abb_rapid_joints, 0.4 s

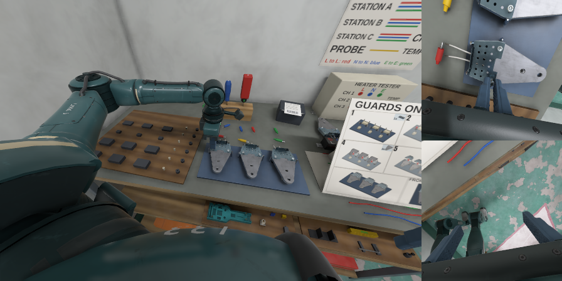R joints 67 77 -58 126 91 -100 48, 346 -319 110, 0 0 -100, 0 -100 0, 110. L joints 90 52 -93 108 88 -86 -15, 444 223 64, 2 0 -100, -94 -33 -1, 8. Torso joints 364. Base. Head 29 43. Camera 102 41 447, 64 36 -68, 49 -87 0
T_ROB_R: MoveAbsJ [66.7,76.7,-58.3,126.5,91.0,-100.2,48.4], vmax, fine, tool0;
T_ROB_R: g_MoveTo 110.0;
T_ROB_L: MoveAbsJ [89.9,51.9,-93.1,107.8,88.4,-86.3,-14.8], vmax, fine, tool0;
T_ROB_L: g_MoveTo 7.8;
Set_torso [363.8];
Set_base [0.0,0.0,0.0];
Set_head [29.4,43.0];

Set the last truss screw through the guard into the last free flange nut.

T_ROB_L: MoveAbsJ [89.6,52.1,-93.3,108.3,87.7,-85.9,-14.6], vmax, fine, tool0;
T_ROB_L: g_MoveTo 0.0;
